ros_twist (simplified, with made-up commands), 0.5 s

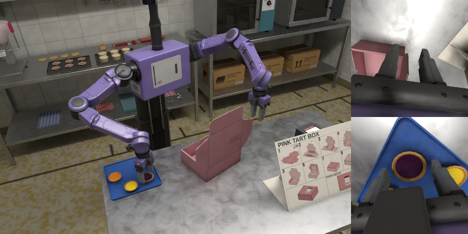R 422 -361 879, 0 0 -100, 50 -87 0, 78. L 623 187 1079, 0 0 -100, 100 0 0, 38. Base. Camera 1356 -783 1838, -70 47 -54, 59 81 -7

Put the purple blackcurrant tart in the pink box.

right_twist: {linear: {x: 0.000, y: 0.000, z: -0.022}, angular: {x: 0.00, y: 0.00, z: 0.00}}
right_gripper: {position: 0.078}
left_twist: {linear: {x: 0.000, y: 0.000, z: 0.000}, angular: {x: 0.00, y: 0.00, z: 0.00}}
left_gripper: {position: 0.038}
cmd_vel: {linear: {x: 0.000, y: 0.000}, angular: {z: 0.000}}
